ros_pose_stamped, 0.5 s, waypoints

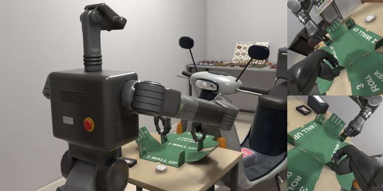R 562 -135 843, -2 0 -100, -1 100 0, 10, tips 15 34 125, 24 60 126, 6 59 125, -10 40 66, -22 39 59. L 561 80 842, -1 0 -100, -1 100 0, 12, tips 15 -33 124, 24 -59 126, 6 -60 125, -10 -40 66, -21 -39 60. Base. Camera -787 -795 1407, 79 58 -22, 58 -81 -4
right_pose: {position: {x: 0.5625, y: -0.1353, z: 0.8425}, orientation: {x: 0.005, y: -1.000, z: -0.002, w: 0.008}}
right_gripper: {position: 0.0103}
right_thumb: {thumb_x: 0.0154, thumb_y: 0.0345, thumb_z: 0.1247}
right_index: {index_x: 0.0237, index_y: 0.0601, index_z: 0.1257}
right_middle: {middle_x: 0.0063, middle_y: 0.0594, middle_z: 0.1255}
right_ring: {ring_x: -0.0101, ring_y: 0.0399, ring_z: 0.0662}
right_little: {little_x: -0.0215, little_y: 0.0386, little_z: 0.0593}
left_pose: {position: {x: 0.5606, y: 0.0798, z: 0.8425}, orientation: {x: 0.004, y: -1.000, z: 0.001, w: 0.005}}
left_gripper: {position: 0.0117}
left_thumb: {thumb_x: 0.0153, thumb_y: -0.0326, thumb_z: 0.1242}
left_index: {index_x: 0.0236, index_y: -0.0590, index_z: 0.1256}
left_middle: {middle_x: 0.0061, middle_y: -0.0597, middle_z: 0.1253}
left_ring: {ring_x: -0.0097, ring_y: -0.0399, ring_z: 0.0662}
left_little: {little_x: -0.0208, little_y: -0.0389, little_z: 0.0599}
base: {forward: 0.0000, left: 0.0000, turn_left: 0.000}

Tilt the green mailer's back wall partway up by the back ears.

right_pose: {position: {x: 0.5619, y: -0.1347, z: 0.8386}, orientation: {x: 0.005, y: -1.000, z: 0.002, w: 0.001}}
right_gripper: {position: 0.0000}
right_thumb: {thumb_x: 0.0155, thumb_y: 0.0465, thumb_z: 0.1219}
right_index: {index_x: 0.0229, index_y: 0.0499, index_z: 0.1243}
right_middle: {middle_x: 0.0063, middle_y: 0.0519, middle_z: 0.1236}
right_ring: {ring_x: -0.0101, ring_y: 0.0399, ring_z: 0.0652}
right_little: {little_x: -0.0213, little_y: 0.0386, little_z: 0.0593}
left_pose: {position: {x: 0.5601, y: 0.0798, z: 0.8385}, orientation: {x: 0.004, y: -1.000, z: 0.000, w: 0.000}}
left_gripper: {position: 0.0005}
left_thumb: {thumb_x: 0.0154, thumb_y: -0.0400, thumb_z: 0.1242}
left_index: {index_x: 0.0237, index_y: -0.0509, index_z: 0.1257}
left_middle: {middle_x: 0.0061, middle_y: -0.0500, middle_z: 0.1254}
left_ring: {ring_x: -0.0099, ring_y: -0.0405, ring_z: 0.0653}
left_little: {little_x: -0.0214, little_y: -0.0389, little_z: 0.0595}
base: {forward: -0.0003, left: 0.0003, turn_left: 0.000}
